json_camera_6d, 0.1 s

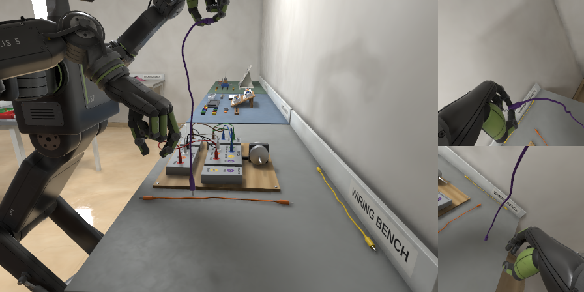R -123 5 513, 0 94 33, 100 3 -7, 22, tips 15 29 124, 24 65 125, 6 65 125, -10 40 66, -21 39 60. L -12 -272 605, 26 95 18, -83 13 54, 0, tips 17 -36 106, 19 -58 108, 7 -45 63, -10 -43 56, -22 -42 51. Base. Camera 407, 0 -94 -33
{"right": {"position": [-0.123, 0.005, 0.513], "rotation": [0.077, -0.328, 0.942, 0.997, 0.026, -0.072], "gripper": 0.022, "thumb": [0.015, 0.029, 0.124], "index": [0.024, 0.065, 0.125], "middle": [0.006, 0.065, 0.125], "ring": [-0.010, 0.040, 0.066], "little": [-0.021, 0.039, 0.060]}, "left": {"position": [-0.012, -0.272, 0.605], "rotation": [-0.494, 0.290, -0.819, -0.829, 0.126, 0.545], "gripper": 0.000, "thumb": [0.017, -0.036, 0.106], "index": [0.019, -0.058, 0.108], "middle": [0.007, -0.045, 0.063], "ring": [-0.010, -0.043, 0.056], "little": [-0.022, -0.042, 0.051]}, "base": [0.000, 0.000, 0.000]}

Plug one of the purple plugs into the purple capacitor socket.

{"right": {"position": [-0.123, 0.005, 0.513], "rotation": [0.077, -0.328, 0.941, 0.997, 0.026, -0.072], "gripper": 0.022, "thumb": [0.015, 0.029, 0.124], "index": [0.023, 0.065, 0.125], "middle": [0.006, 0.066, 0.125], "ring": [-0.010, 0.040, 0.066], "little": [-0.021, 0.039, 0.060]}, "left": {"position": [-0.011, -0.233, 0.616], "rotation": [-0.494, 0.279, -0.823, -0.832, 0.122, 0.541], "gripper": 0.000, "thumb": [0.018, -0.040, 0.104], "index": [0.018, -0.054, 0.106], "middle": [0.007, -0.044, 0.063], "ring": [-0.010, -0.043, 0.056], "little": [-0.022, -0.042, 0.051]}, "base": [0.000, 0.000, 0.000]}
